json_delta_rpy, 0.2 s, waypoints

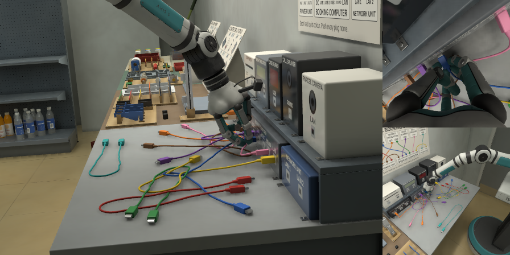R 754 367 42, 41 1 -91, -91 -2 -41, 26, tips 0 28 100, 14 -1 147, 10 15 147, -10 15 147, -15 -8 148. Base. Camera 565 -905 379, 4 97 -23, 100 -6 -7

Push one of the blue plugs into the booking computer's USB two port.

{"arm": {"position": {"x": 6.1, "y": 0.0, "z": 1.2}, "rotation": {"roll": -0.1, "pitch": -1.2, "yaw": -0.2}, "grip": 0.07, "thumb": {"thumb_x": 0.0, "thumb_y": -0.1, "thumb_z": 0.1}, "index": {"index_x": -7.0, "index_y": -1.8, "index_z": -3.4}, "middle": {"middle_x": -2.6, "middle_y": -5.2, "middle_z": -2.3}, "ring": {"ring_x": 2.6, "ring_y": -4.4, "ring_z": -1.9}, "little": {"little_x": 8.3, "little_y": 1.4, "little_z": -4.0}}, "base": {"forward": 0.0, "left": 0.1, "turn_left": 0.0}}
